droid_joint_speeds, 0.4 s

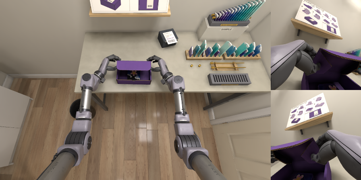R joints 19 0 74 81 -33 -30, 660 -84 988, 41 82 -41, 86 -19 48, 21, tips 15 32 124, 22 67 125, 5 68 125, -13 69 122, -32 64 109. L joints 22 3 70 87 -36 -33, 666 103 989, 38 -83 -41, -86 -15 -48, 16, tips 16 -34 122, 22 -64 124, 5 -67 125, -12 -64 122, -32 -64 110. Torso joints 574. Base. Head 0 69. Camera 216 0 1661, 36 0 -93, 0 -100 0

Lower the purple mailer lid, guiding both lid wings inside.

[-0.05, 0.11, -0.34, 1.13, -0.12, -1.23, 0.77, 0.000, 0.000, 0.000, -0.001, 0.003, 0.000, 0.000, 0.000, 0.000, 0.000, 0.005, 0.001, 0.000, 0.000, 0.000, -0.03, 0.09, -0.37, 0.97, -0.18, -1.12, 0.80, -0.001, 0.011, 0.003, -0.001, -0.003, 0.002, 0.000, 0.002, 0.003, 0.000, 0.000, 0.000, 0.000, 0.004, 0.000, 0.000, 0.000, 0.000, 0.000, 0.00, 0.00]
